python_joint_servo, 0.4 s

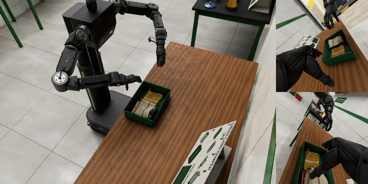R joints 35 74 -51 120 98 -40 -37, 428 -202 997, 9 19 -98, 41 89 21, 81, tips 13 -11 103, 18 89 104, 3 90 105, -10 90 102, -23 85 87. L joints 59 48 -72 110 77 -42 -11, 494 64 998, 8 -19 -98, -41 89 -21, 81, tips 13 11 103, 18 -86 105, 3 -89 105, -11 -90 102, -23 -86 86. Torso joints 811. Base. Camera 986 -1051 2075, -35 56 -75, 89 46 -7
right.servo_j([0.603, 1.294, -0.892, 2.099, 1.702, -0.694, -0.639])
right.gripper.move(0.081)
right.move_thumb(0.013, -0.011, 0.103)
right.move_index(0.018, 0.089, 0.104)
right.move_middle(0.003, 0.090, 0.105)
right.move_ring(-0.010, 0.090, 0.102)
right.move_little(-0.023, 0.085, 0.087)
left.servo_j([1.022, 0.845, -1.263, 1.914, 1.337, -0.732, -0.189])
left.gripper.move(0.081)
left.move_thumb(0.013, 0.011, 0.103)
left.move_index(0.018, -0.086, 0.105)
left.move_middle(0.003, -0.089, 0.105)
left.move_ring(-0.011, -0.090, 0.102)
left.move_little(-0.023, -0.086, 0.086)
torso.move(0.811)
base.move(0.000, 0.000, 0.000)

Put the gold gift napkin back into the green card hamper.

right.servo_j([0.611, 1.273, -0.893, 2.073, 1.704, -0.710, -0.646])
right.move_middle(0.004, 0.089, 0.106)
right.move_little(-0.023, 0.088, 0.085)
left.servo_j([1.023, 0.832, -1.264, 1.887, 1.354, -0.732, -0.210])
left.move_thumb(0.013, 0.011, 0.104)
left.move_index(0.018, -0.089, 0.104)
left.move_ring(-0.010, -0.090, 0.102)
left.move_little(-0.023, -0.088, 0.085)
base.move(-0.099, 0.000, 0.000)
